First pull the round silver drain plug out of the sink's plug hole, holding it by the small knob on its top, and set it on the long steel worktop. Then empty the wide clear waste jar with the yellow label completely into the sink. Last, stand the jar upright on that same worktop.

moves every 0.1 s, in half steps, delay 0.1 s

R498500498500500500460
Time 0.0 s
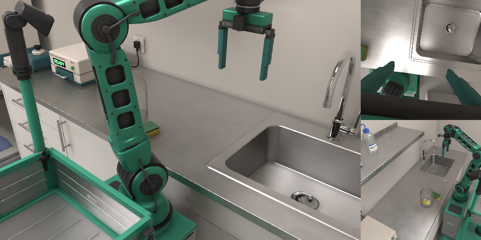C529 R545588484500600500576500435128e453541440

R505510497502500500460
R520526496503500497460
R536546494505500495500
R548568494507500494500
R554578492508500492478
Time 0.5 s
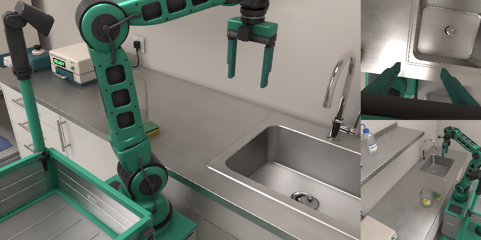C529 R553598484502600504576501435088e454540441

R558580494508500492500
R558580494508500492500
R558582492507500492500
R556580492507500492500
R558580492507500492500
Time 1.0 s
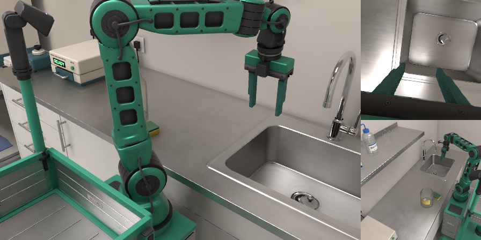C529 R569621482508599511576501435076e462539447

R558580492507500492500
R558582492507500492500
R556580492507500494500
R556580492505502495500
R554580494505502495500
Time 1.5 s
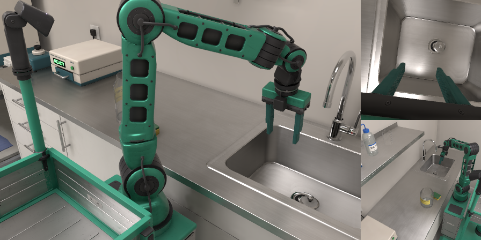C529 R585644480513598516576501435076e478539451

R554580492505500493500
R554584492505500495500
R552584495505500495500
R552584495505500495500
R550582493505500495500
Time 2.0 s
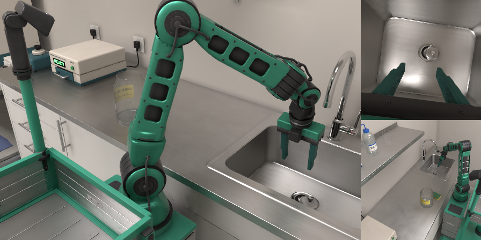C529 R599668478517596520576501435076e500543456

R550586495503500495500
R547582498503500495500
R541576501503500495500
R527558500
R517542502502500498500
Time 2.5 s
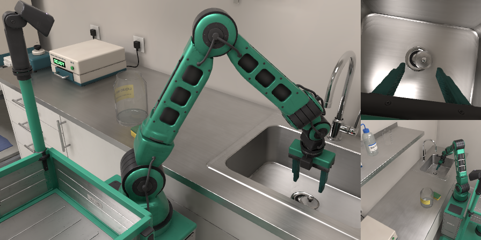C529 R611690478519595523576500435076e521551459

R509526502
R502514500
R500502500
hold
hold
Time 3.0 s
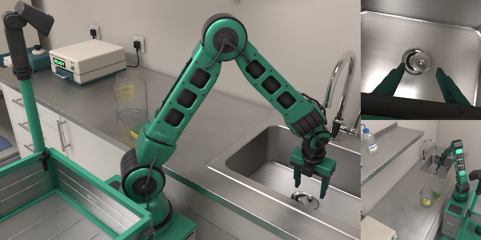C529 R613693479520595523576500435076e525553460

hold
hold
hold
R497496497
hold
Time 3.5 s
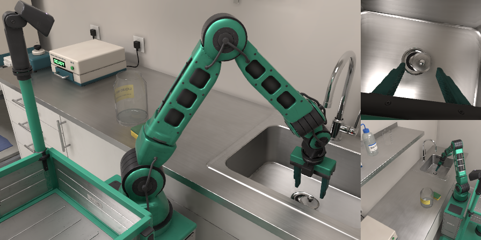C529 R613693479520595523576500435076e524553459

hold
R500500498
R502510500
R507522505
R513542512
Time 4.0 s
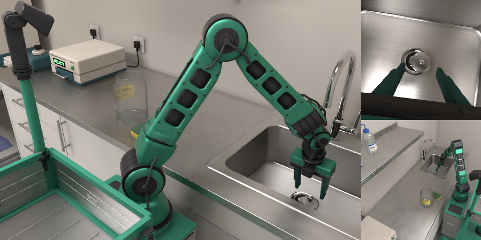C529 R613696479520595523576500435076e527554460

R515554513
R512548510
R508528507
R505516503
R502510500
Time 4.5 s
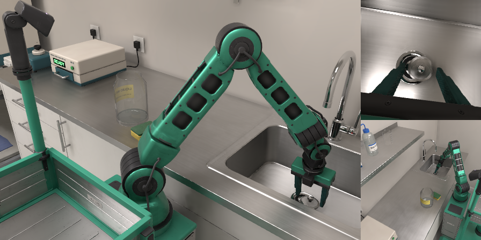C529 R617707482520595523576500435076e535560463

hold
hold
hold
R498498498500500500460
R498498498500500500460
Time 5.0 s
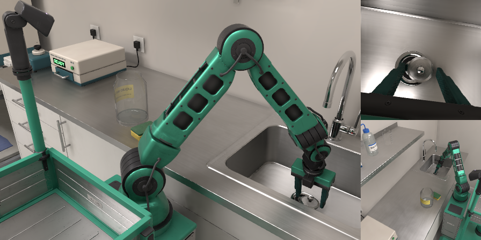C529 R617707482520595523576500435076e536560463

R500498498500500500460
R500498498500500500460
R500498498500500500463
hold
hold
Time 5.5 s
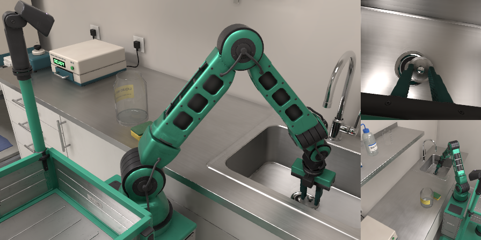C529 R617707482520595523576500435029e536560463

hold
hold
hold
hold
hold
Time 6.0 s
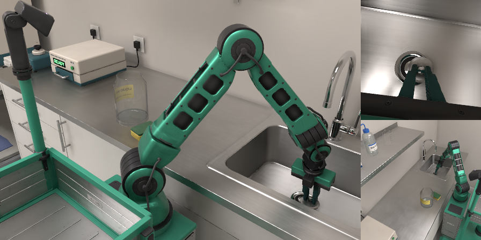C529 R617707482520595523576500435020e536560463

R496476501
R490450502502498500500
R475426509502492498500
R461414517503486497500
R446412524503482497500
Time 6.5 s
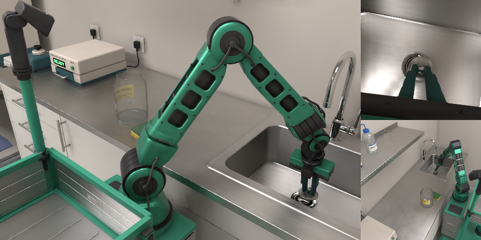C529 R612693485520595526579499439020e524553461

R437422528504478499500
R430428536506474499500
R427432540506472499500
R426432547504470499500
R431434550504468499500
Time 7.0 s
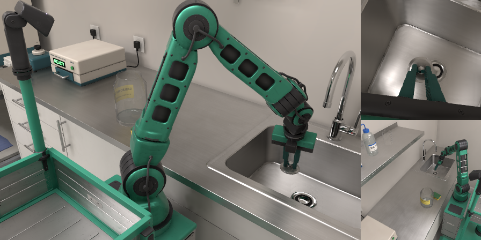C529 R593673496515593533592499461020e502543457

R436436555502466502500
R442436562500466502500
R448442571498466502500
R451446576498466500500
R452458580498466500500
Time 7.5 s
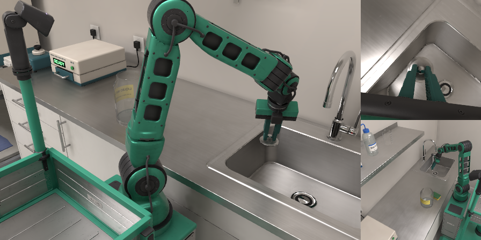C529 R578657514503593536600500492020e491541457

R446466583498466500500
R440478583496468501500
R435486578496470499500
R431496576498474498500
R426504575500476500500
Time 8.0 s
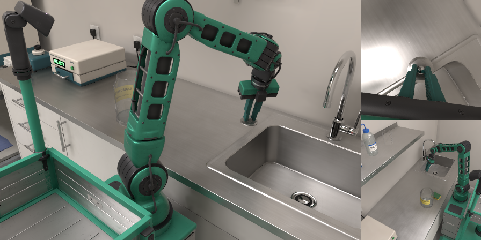C529 R562652538493595531598500521020e489541461

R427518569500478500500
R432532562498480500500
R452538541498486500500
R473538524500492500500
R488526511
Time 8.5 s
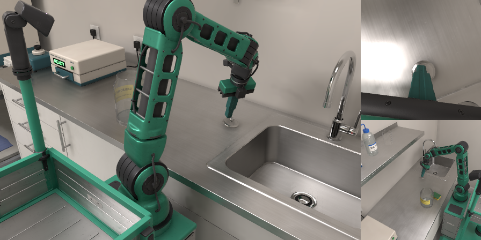C529 R547661552488595529593500537000e491542467

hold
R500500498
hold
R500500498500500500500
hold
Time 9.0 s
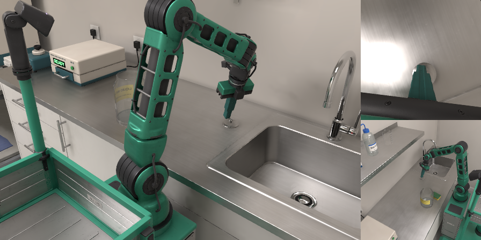C529 R547661553489595529593500537000e491542467

hold
R503496495500500500540
R507490492500500500540
R512490489500500500540
R514494489500500500540
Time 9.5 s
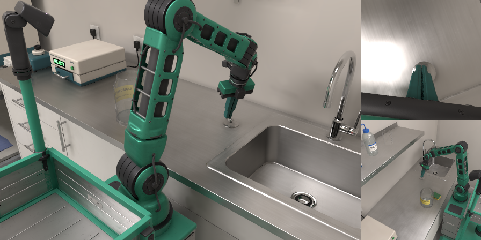C529 R549660552489595529593500537033e491542467

R514498489500500502540
R512502489500500500535
R509508494
R504512499
R500514500
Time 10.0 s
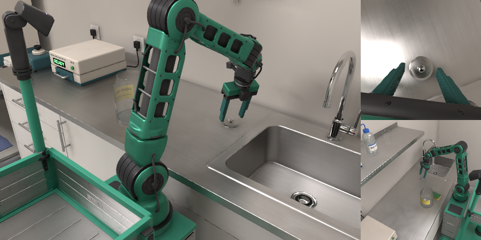C529 R552662550488595528593500537077e493542467

R498514500
R498510502
R498508502
R496504501
R496502499
